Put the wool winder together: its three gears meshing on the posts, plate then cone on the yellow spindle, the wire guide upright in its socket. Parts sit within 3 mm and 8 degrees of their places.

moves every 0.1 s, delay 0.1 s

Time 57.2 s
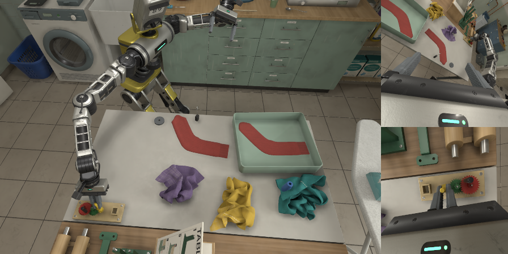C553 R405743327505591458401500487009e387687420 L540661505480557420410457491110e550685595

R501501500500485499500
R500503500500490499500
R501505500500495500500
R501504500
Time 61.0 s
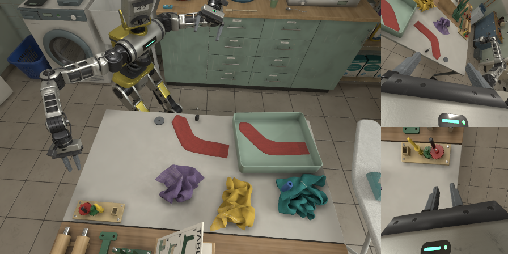C553 R364726368507591459402500482026e334679458 L513661509471557423410457501110e532686596

B465500479
B480500487
R503501499
R503500499
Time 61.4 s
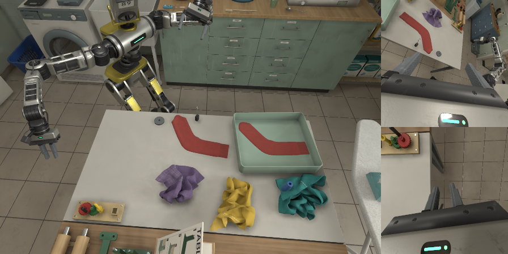C553 R347726377506591458401500486026e321679468 L502661511468557424410457505110e526685597

hold
hold
hold
hold
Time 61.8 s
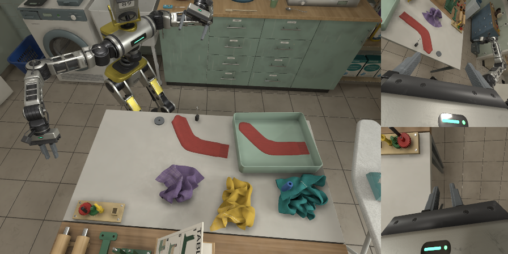C553 R349726376505591458401500486026e322679467 L503661510468557424410457505110e526686597

R510502508500498500540
R521503517500495500540
R532505525501493500540
R540506530501491500518
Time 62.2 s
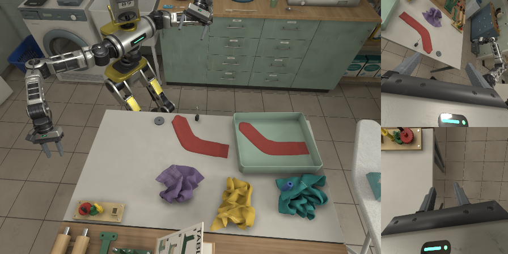C553 R355727381507591459402499481066e320678470 L503661510468557424410457505110e526686597

R543507533501490500500e496498507
R543507534501490500500e498501503
R543507534501490500500e499501501
R544507534501490500500e501500498
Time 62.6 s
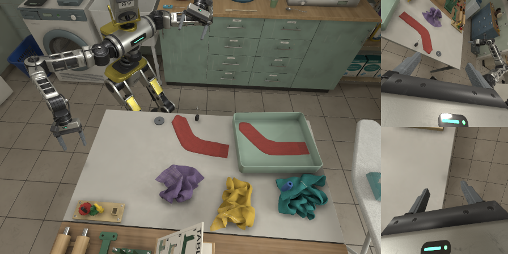C553 R373730395512591461405499467076e319678471 L503661510468557424410457505110e526685597

R543507534501490500500e503503494
R543507534501490500500
R543507534501490500500
R543507534501490500500
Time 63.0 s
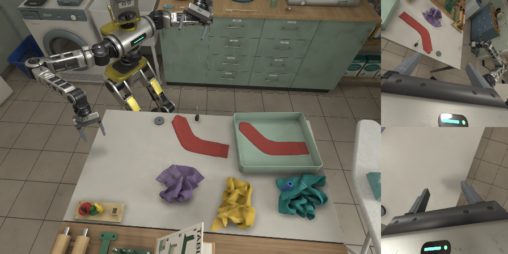C553 R392733410518592464411499454076e322678467 L503661510468557424410457505110e526685597

R543507534501490500500
R543507534501490500500
R543507534501490500500
R543507534501491500500
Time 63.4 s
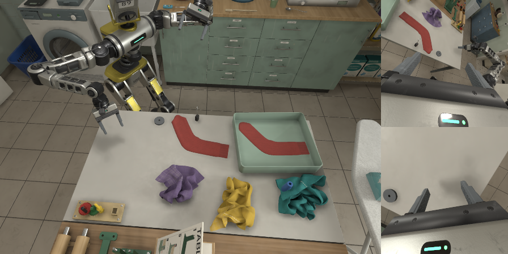C553 R411736425522592468419499441076e329682457 L503661510468557424410457505110e526685597

R543507535501491500500
R543507535501490500500
R543507534501490500500
R542507534501490500500
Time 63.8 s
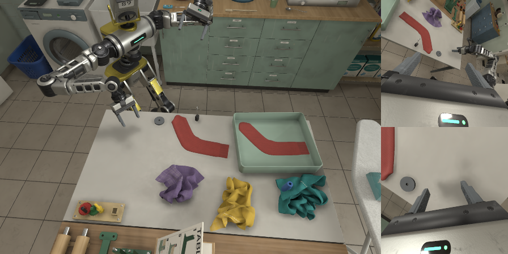C553 R432739441527592473430499429076e346690444 L503661510468557424410457505110e526685597

R542507534501490500500
R541507533500490500500e551517482
R534506527500492500500
R524503520500495500500
